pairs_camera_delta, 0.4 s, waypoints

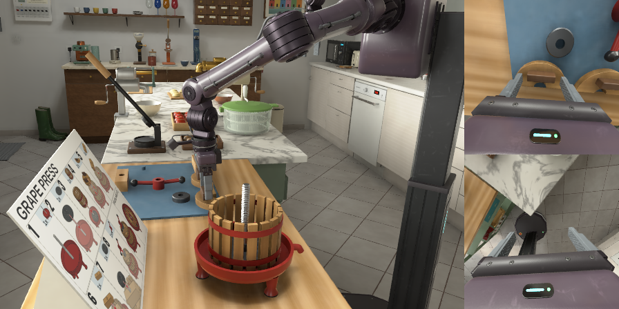R 309 -402 1604, -2 95 31, 57 -24 79, 110. L -73 98 1153, 3 95 32, -21 -31 93, 78. Base. Camera 500, 3 -95 -31

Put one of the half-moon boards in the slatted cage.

R: position x=+1 y=+0 z=+0 rotation rx=+0.0 ry=+0.0 rz=+0.1 | L: position x=+0 y=+2 z=+0 rotation rx=-0.4 ry=+0.0 rz=+0.0 grip=-37 | base forward=+0 left=+0 turn_left=+0.0
